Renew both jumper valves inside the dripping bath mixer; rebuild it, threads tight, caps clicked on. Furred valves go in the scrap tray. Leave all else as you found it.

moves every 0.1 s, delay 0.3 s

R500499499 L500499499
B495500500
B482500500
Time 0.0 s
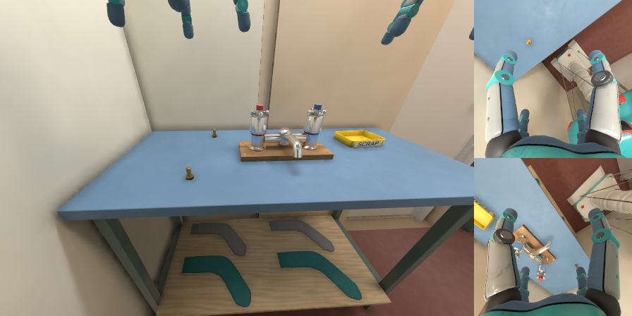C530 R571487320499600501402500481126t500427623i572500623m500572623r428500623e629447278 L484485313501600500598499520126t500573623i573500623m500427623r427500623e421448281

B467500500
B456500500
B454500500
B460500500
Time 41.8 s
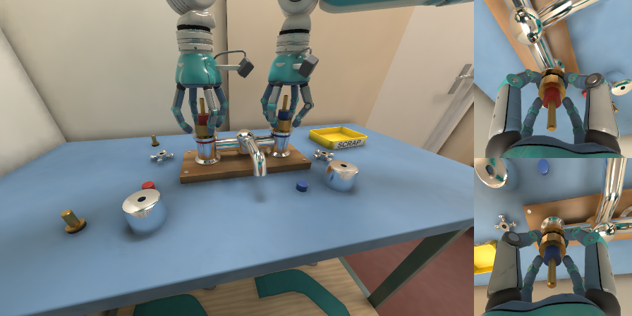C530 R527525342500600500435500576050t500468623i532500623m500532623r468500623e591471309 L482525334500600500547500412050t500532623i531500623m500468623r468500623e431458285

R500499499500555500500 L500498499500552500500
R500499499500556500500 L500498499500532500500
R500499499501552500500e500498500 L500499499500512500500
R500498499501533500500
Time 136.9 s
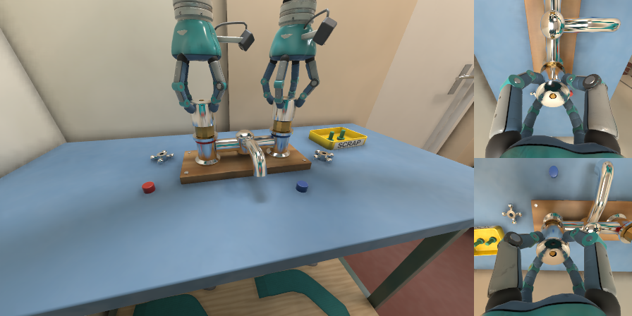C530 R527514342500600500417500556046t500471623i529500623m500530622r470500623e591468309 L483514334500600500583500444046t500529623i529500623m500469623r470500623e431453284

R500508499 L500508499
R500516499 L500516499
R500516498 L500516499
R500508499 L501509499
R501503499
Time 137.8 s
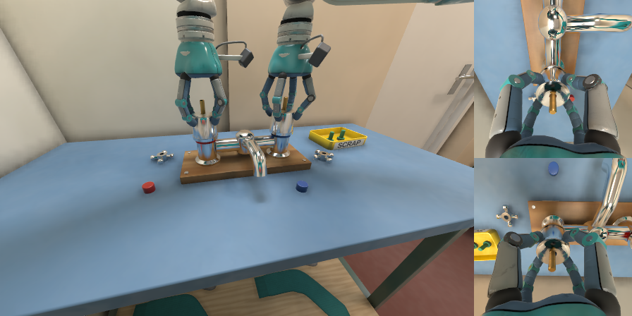C530 R527521342500600500417500556046t500471623i529500623m500530622r470500623e591472309 L483521334500600500583500444046t500529623i529500623m500469623r470500623e431456285

R500498499t500504499i494500499m500494499r506500499 L500499499t500496499i494500499m500506499r506500499
Rt500499500i501500500m500501500r499500500 Lt500501500i501500500m500499500r499500500
Rt500498500i502500500m500502500r498500500 Lt500502500i502500500m500498500r498500500
R500497499t500497500i503500500m500503500r497500500 L500498499t500503500i503500500m500497500r497500500
R500492499t500496500i504500500m500504500r496500500 L500493499t500504500i504500500m500496500r496500500
R500484499t500495500i505500500m500505500r495500500 L500484499t500506500i505500500m500495500r495500500
R500472499 L500472499m500497500r497500500
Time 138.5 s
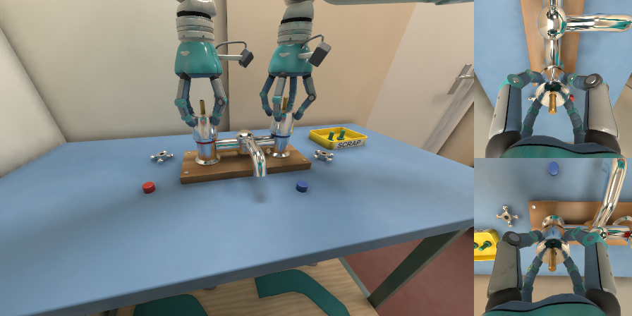C530 R527521342500600500417500556050t500469623i532500623m500532623r468500623e591472309 L483521334500600500583500444050t500531623i532500623m500467623r468500623e431456285

R502463499500501500500t500497500i503500500m500502500 L498463500m500499500
R509462499 L488463503
R519469500 L476471506
R531488501 L464487509
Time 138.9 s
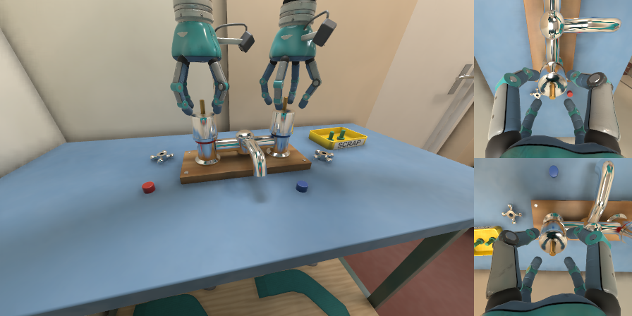C530 R527512342500600500417500556060t500464623i536500623m500537623r463500623e591469309 L483512334500600500583500444060t500537623i536500623m500463623r464500623e431453284

R538508501e532502488 L458503511
R539523500499500500500e532508487 L459518511499501500500
R536529500e530511487 L463526510
R531534500 L469534507e483517499
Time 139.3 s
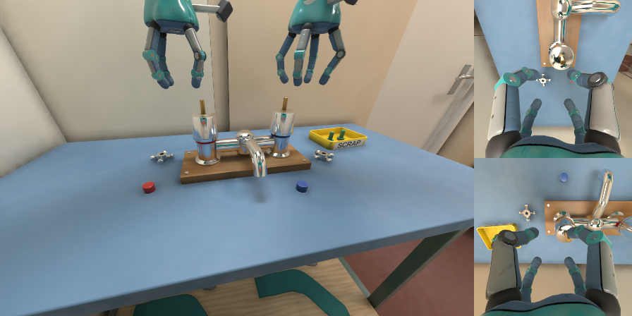C530 R537504342500600501418500557061t500463623i537500623m500537623r463500623e597463307 L471504337500600500583500444060t500537623i537500623m500463623r464500623e425448283

R527536500 L475538506
R522540499 L482542503
R516542499 L488544502
R509537499500501500500 L493539501
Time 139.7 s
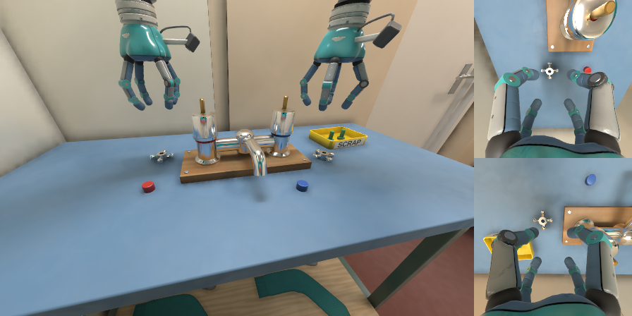C530 R552517343500600500418500557061t500463623i537500623m500537623r463500623e609467301 L456516342500600500582500443060t500537623i537500623m500463623r464500623e416454282

R505529499 L497530500
R502516499 L500515499501501500500
L500504499
hold
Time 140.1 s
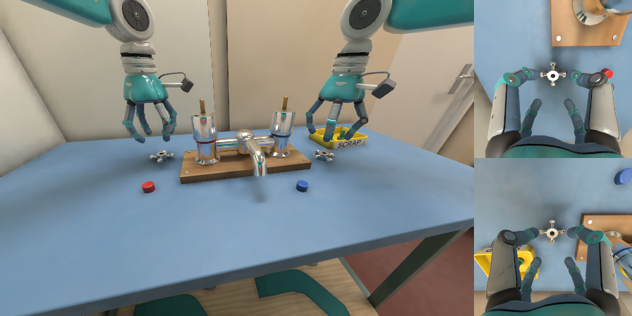C530 R558534343500600500418501557061t500463623i537500623m500537623r463500623e614475298 L451534343500600499582500443060t500537623i537500623m500463623r464500623e414464283

hold
hold
hold
hold
R500506499t500505500i495500500m500495500r505500500 L501506498t500495500i495500500m500505500r505500500
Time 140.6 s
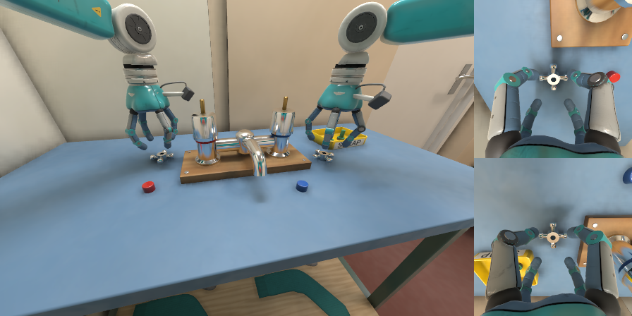C530 R558537343500600500418500557061t500463623i537500623m500537623r463500623e614477298 L451537343500600500582500442060t500537623i537500623m500463623r464500623e414466283

R500514499 L501514498
R500518499t500505500i495500500r505500500 L500518498t500495500i495500500m500505500r505500500
R500517499t500505500i495500500m500495500r505500500 L500517499t500495500i495500500m500505500r505500500
R501513498t500505500i495500500m500495500r505500500 L500513499t500495500i495500500m500505500r505500500
R501508499t500505500i495500500r505500500 L500508499t500495500i495500500m500505500r505500500
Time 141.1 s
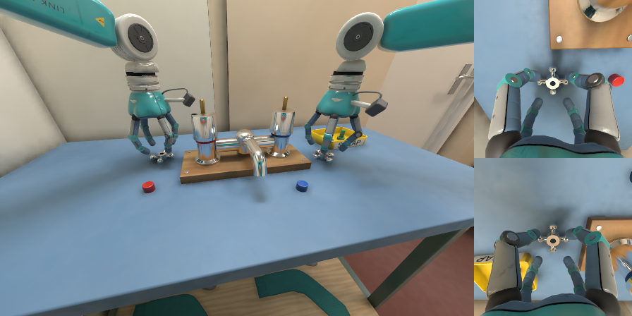C530 R558541343500600500418500557053t500467623i533500623m500533623r466500623e614479298 L451541343500600500582500443053t500533623i533500623m500467623r467500623e414468283

R500504499t500505500i495500500m500495500r505500500 L500503499t500495500i495500500m500505500r505500500
Rt500505500i495500500m500496500r505500500 Lt500495500i495500500m500505500r505500500
Rt500505500i495500500m500496500r505500500 Lt500495500i495500500m500505500r505500500
Rt500505500i495500500m500496500r505500500 Lt500495500i495500500m500505500r505500500
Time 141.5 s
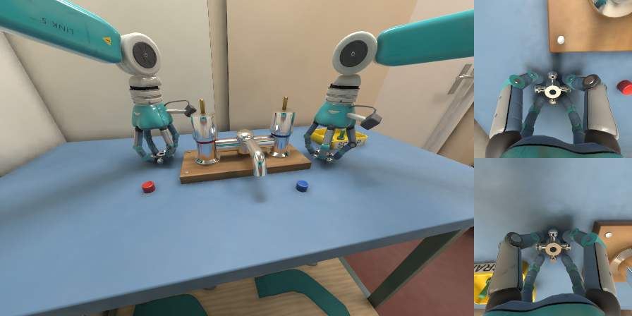C530 R558547343500600500418500557043t500472623i528500623m500529623r471500623e613482298 L451547343500600500582500443042t500527623i528500623m500472623r472500623e415472284

Rt500505500i495500500m500496500r506500500 Lt500495500i495500500m500505500r505500500
Rt500505500i495500500m500496500r506500500 Lt500495500i495500500m500505500r505500500
Rt500505500i495500500m500495500r506500500 Lt500495500i495500500m500505500r505500500
Rt500505500i495500500m500495500r506500500 Lt500495500i495500500m500506500r505500500
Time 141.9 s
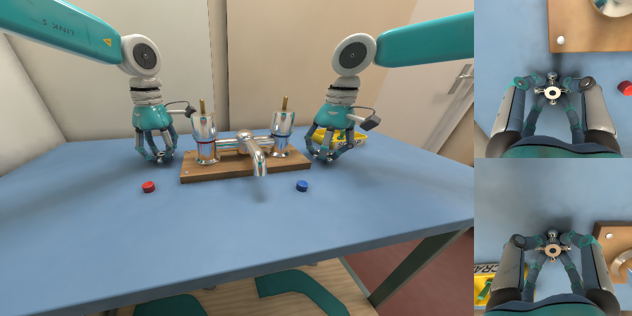C530 R558547343500600500418500557032t500478623i523500623m500524623r477500623e613482298 L451547343500600500582500443030t500521623i523500623m500477623r478500623e415472284

Rt500505500i495500500m500495500r506500500 Lt500495500i494500500m500506500r505500500
Rt500500499i495500500m500495500r504500499 Lt500500499i497500500m500501500r501500500
Rt500503498i496500498m500496498r506500497 Lt500494497i491500496m500509496r509500496
R500498499t500509496i488500494m500488494r514500493 L500498500t500488493i484500491m500517490r516500491
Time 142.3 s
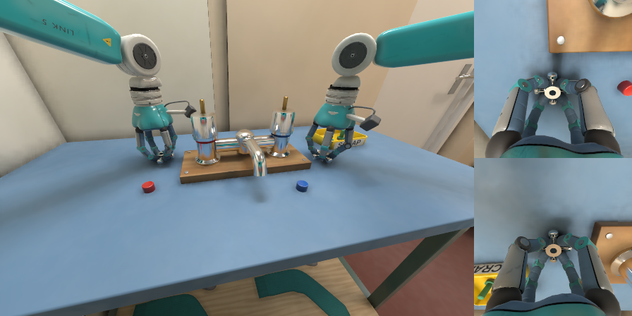C530 R558547343500600500418500557022t500484624i518500624m500519623r483500624e613482298 L451547343500600500582500443021t500516624i518500624m500482624r483500624e415472284

R500491499t500514493i481500488m500481489r521500488 L500491499t500484491i478500487m500523486r522500487
R500482499t500515492i479500487m500479488r522500487 L501482499t500485492m500522487
R499470499t500513493 L501470499i480500488
R498460499i480500489 L502461499
R494454500e498478503 L506455498
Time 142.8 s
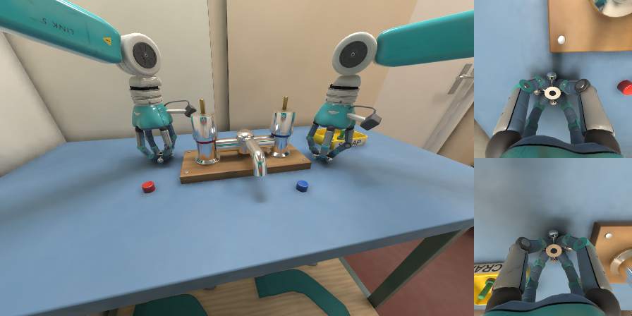C530 R558546343500600500418500557019t500486623i516500623m500518623r484500623e613482297 L451546343500600500582500442018t500515623i516500623m500483623r484500623e415471283

R490453499e494477505 L511454496
R486453499 L516455495
R482455499 L520457494
R478458499 L525461492
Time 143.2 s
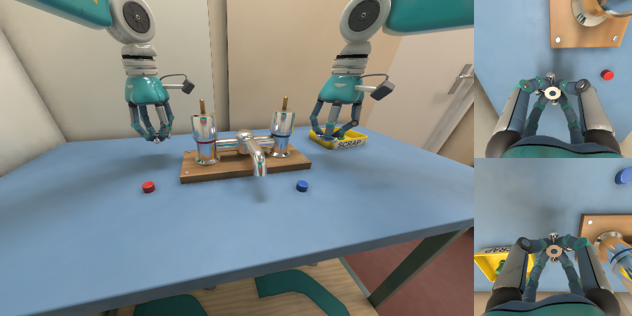C530 R557531343500600500418500557018t500486622i516500622m500518623r485500623e613475298 L452531343500600500582500442018t500515623i515500623m500484623r484500623e414463283

R473460499 L529463491
R468464498 L533466490
R464469498 L535470490
R462480498501500500500 L537478490
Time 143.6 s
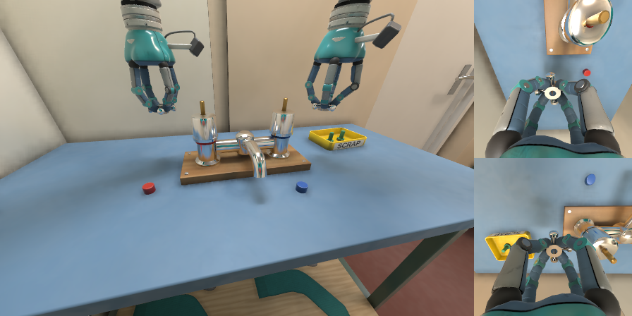C530 R549513343500600500418500557018t500486622i516500622m500518623r485500623e608467302 L461514340500600500582500442018t500515623i515500623m500484623r484500623e418453282

R464492498 L535488490
R476505498 L525501492
R489513499 L513510496
R496510499 L504509498
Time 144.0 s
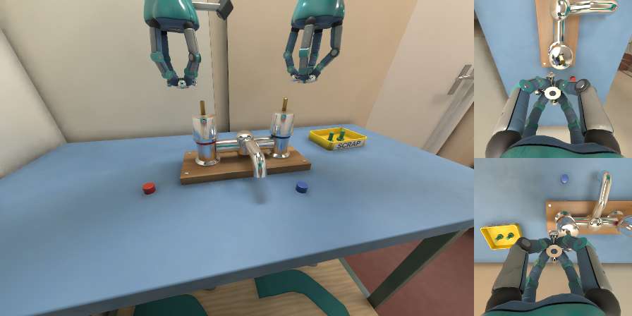C530 R534501342500600500418500557018t500486622i516500622m500518623r485500623e595462307 L476502336500600500582500442018t500515623i515500623m500484623r484500623e427447283

hold
hold
hold
Ri480501489m500478488r520501489
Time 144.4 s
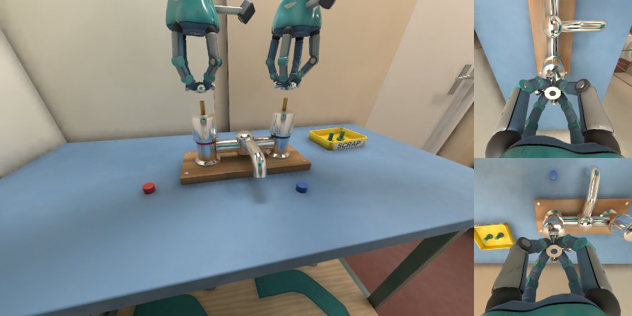C530 R527505342500600500418500557018t500486622i516500623m500518623r485500623e590464309 L483505334500600500582500442018t500515623i515500623m500484623r484500623e432449283

hold
hold
R502502498i480501489r520501489e503499499 L501502499
R503506498i480501489r520501489e504501499 L501506499
R502507498i480501489r520501489e504504499 L501507499
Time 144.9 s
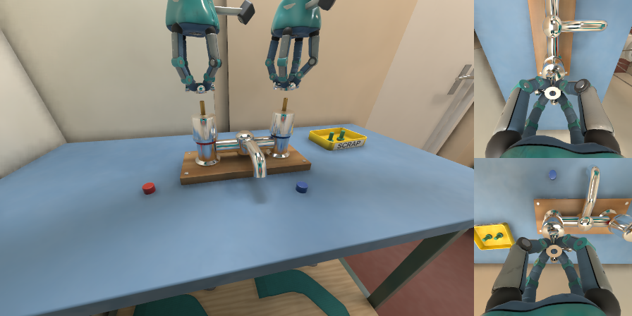C530 R527505342500600500418500557018t500486622i516500623m500518623r485500623e590464309 L483505334500600500582500442018t500515623i515500623m500484623r484500623e432449283

R501506499t500512494i480501489r520501489e502505500 L500506499
R500504499i480501489r520501489e501502500 L500504499
R500504499i480501489r520501489 L500504499
Ri480501488r520501488
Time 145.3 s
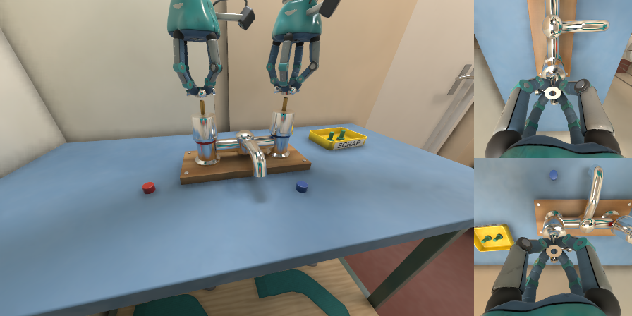C530 R528507342500600500418500557018t500486622i516500622m500518623r485500623e591465309 L483507334500600500582500442018t500515623i515500623m500484623r484500623e432450283

R500500499i480502488m500478487r520502488 L500501499
Ri480502488r520502488
Ri480502489r520502489 Lm499520489
R500499499i480502489r520502489 L500500499
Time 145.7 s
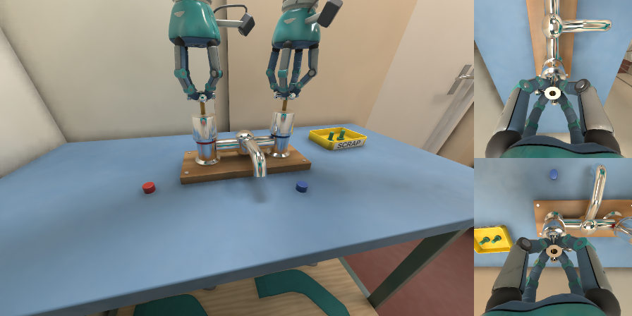C530 R528509342500600500418500557018t500486622i516500622m500518623r485500623e591465309 L483509334500600500582500442017t500515623i515500623m500484623r484500623e432451284

R500506499i480502489r520502489 L500506499m499520489
R500513499i480502489r520502489 L500512499m499520489
R501512499i480502489r520502489 L501512499m499520489e502504501
R501507499i480502489r520502489 L500508499m499520489
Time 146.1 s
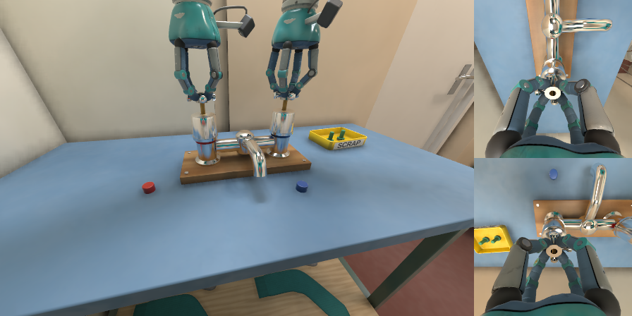C530 R528509342500600500418500557018t500486622i516500622m500518623r485500623e591466309 L483509334500600500582500442018t500515623i515500623m500484623r484500623e431451284

R501503499i480502489r520502489 L500503499m499520489
R500500499i480502489r520502489 Lm499520489
Ri480502489r520502489 Lm499520489r520501489
Ri480502489r520502489 Lm499520489r520501489
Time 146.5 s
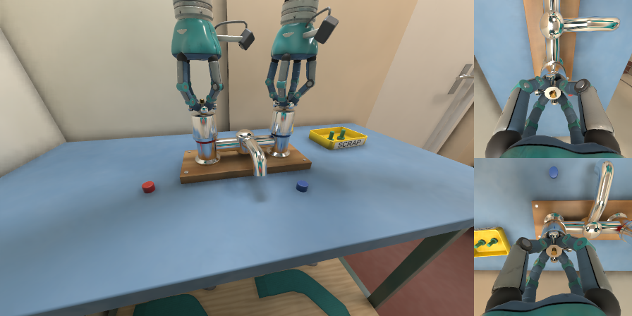C530 R528514342500600500418500557018t500486622i516500623m500518623r485500623e591468309 L483514334500600500582500442018t500515623i515500623m500484623r484500623e432452284

Rt500509495i485502492m501483491r516502492 Lt500489495i485501492m499516492r516501492
Rt500503499i495501498m500494498r506501498 Lt500496499i495500498m500506498r506500498
R500497499t500499500i501500500m500501500r499500500 Lt500501500i501500500m500499500r499500500
Rt500498500i502500500m500502500r498500500 L500498499t500502500i502500500m500498500r498500500
R500497499t500497500i503500500m500503500r497500500 L500497499t500503499i503500499m500497499r497500499
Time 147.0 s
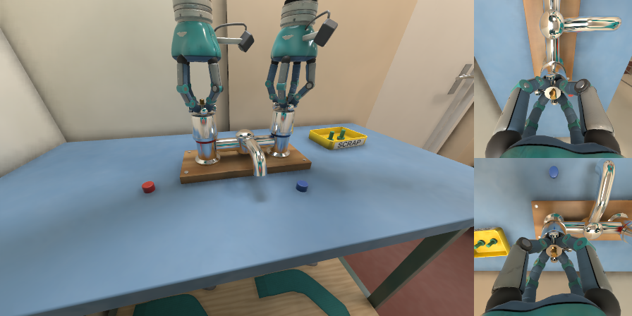C530 R528515342500600500418500557018t500486622i516500623m500518623r485500623e591468309 L483514334500600500582500442018t500515623i516500623m500484623r484500623e431453284

R500492499t500496499i504500499m500504499r496500499 L500492499t500504499i504500499m500496499r496500499
R500484499t500488500i511500500m500511500r488500500 L500484499t500512500i511500500m500489500r489500500
R501473497t500488500m500509500r489500500 L499473498500499500500
R501465493m500506501 L495466495
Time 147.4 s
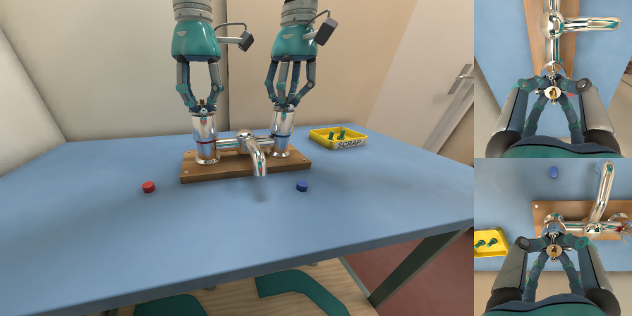C530 R528514342500600500418500557024t500484623i518500623m500521623r482500624e591468309 L483514334500600500582500442023t500518623i518500623m500481623r482500623e431452284

R504472480m500502500 L484472486i504500500
R506485466 L472484477i502500500r498500500
R507502460i501500500e520499493 L466501473
R506515461 L466513472
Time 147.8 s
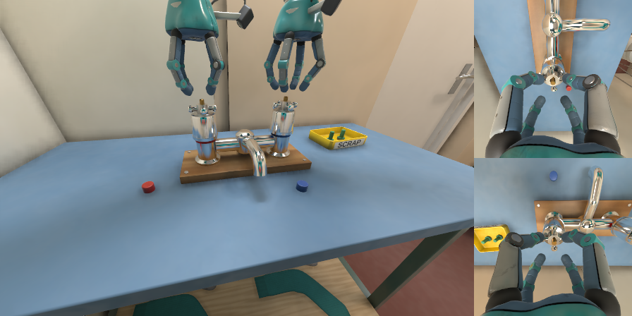C530 R528504341500600500418500557044t500472623i528500623m500529623r472500623e591463308 L482504334500600500582500443043t500529623i528500623m500472623r472500623e430447283

R506526466 L470524475
R505532471499499500500 L474530478
R505536476 L479536481e477510494
R504539481 L483539485e483514497
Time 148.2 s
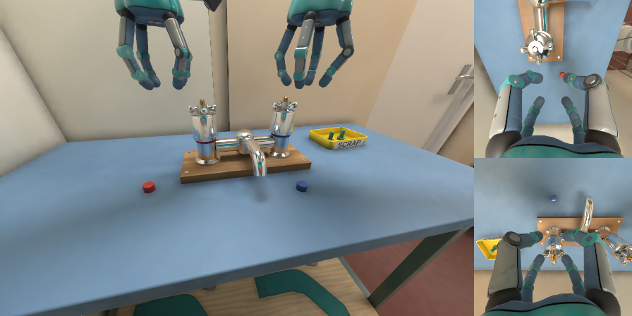C530 R531504326500600501418500557046t500471623i529500623m500530623r471500623e599463306 L468504323500600500582500443046t500530623i529500623m500471623r471500623e412443279

R503541486 L488542489e488520500
R501541490 L492543492e493521502
R501536494 L495538495
R501528496 L498529497
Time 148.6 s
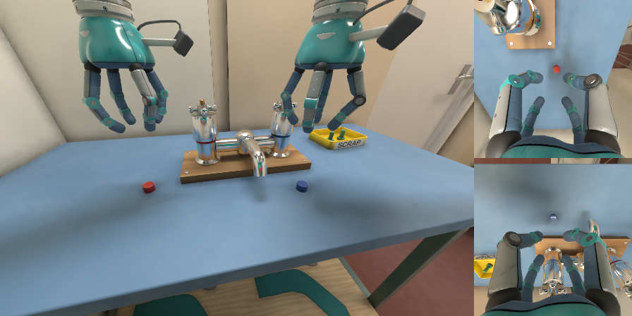C530 R532520316500600500418500557046t500471623i530500623m500530623r471500623e603471304 L459519316500600500582500443046t500530623i529500623m500471623r470500623e401448276

R500516497 L499516498
R500505499
hold
hold
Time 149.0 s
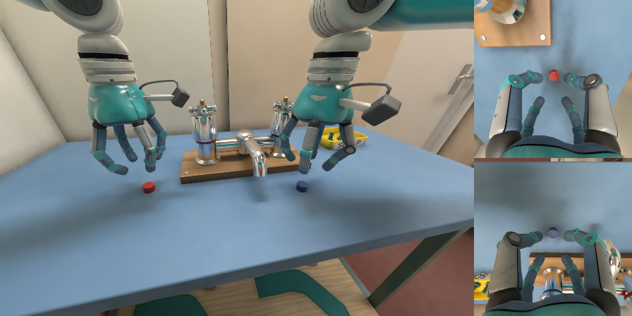C530 R533536313500600500418500557046t500471623i530500623m500530623r471500623e604479303 L456536314500600500582500443046t500530623i529500623m500471623r470500623e400456277

hold
R500498499
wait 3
R500507500t500504500i495500500m500495500r506500499 L501507499t500495500i495500500m500505500r505500500
R500515500 L501515499
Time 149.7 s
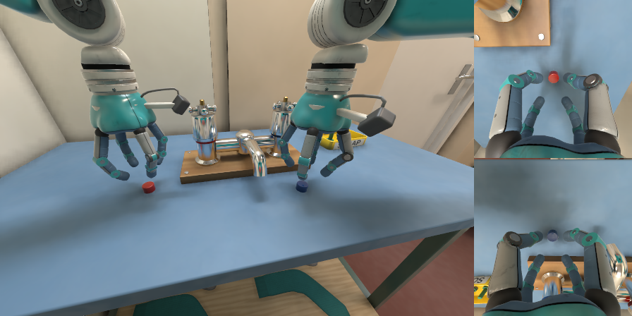C530 R533538313500600500418500557046t500471623i530500623m500530623r471500623e604480303 L456538314500600500582500443046t500530623i529500623m500471623r470500623e400457277

R500519499r506500500 L501519499t500495500m500505500
R500517499t500504500i495500500m500495500r505500500 L500517499t500495500i495500500m500505500r505500500
R500513499t500504500i495500500m500495500r504500500 L500513498t500495500i495500500m500505500r505500500
R500508499i495500500m500495500r505500500 L500508499t500495500m500505500r505500500
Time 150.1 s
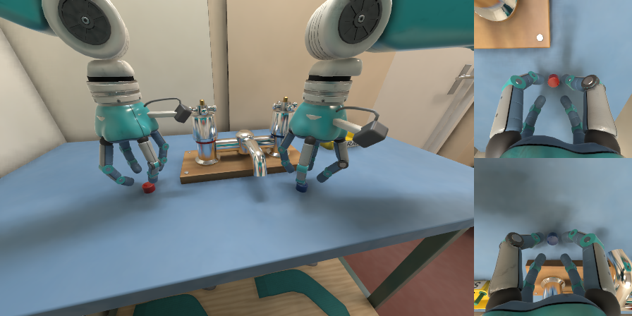C530 R533542313500600500418500557039t500474623i526500623m500526623r475500623e604482303 L456542314500600500582500443038t500526623i526500623m500474623r474500623e400459278

R500503499t500504500i495500500m500495500r505500500 L500503500t500495500i495500500m500505500r505500500
Rt500504500i495500500m500495500r505500500 Lt500495500i495500500m500505500r505500500
Ri495500500m500495500r505500500 Lt500495500i495500500m500505500r505500500
Rt500504500i495500500m500495500r505500500 Lt500495500i495500500m500505500r505500500
